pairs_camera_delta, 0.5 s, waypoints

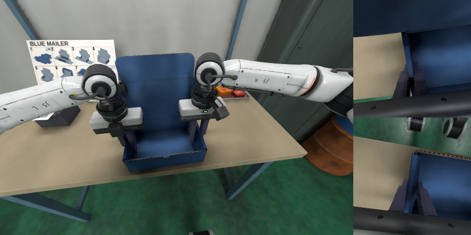R 71 77 467, -1 73 69, -99 9 -11, 23. L -160 110 450, 1 72 69, 99 -11 10, 9. Base. Head -7 44. Camera 415, 0 -72 -69

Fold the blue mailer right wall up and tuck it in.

R: position x=+3 y=+0 z=+1 rotation rx=+0.1 ry=+0.5 rz=-0.6 grip=-23 | L: position x=-2 y=+2 z=+1 rotation rx=-0.1 ry=-0.5 rz=+0.3 grip=-9 | base forward=+0 left=+0 turn_left=+0.0
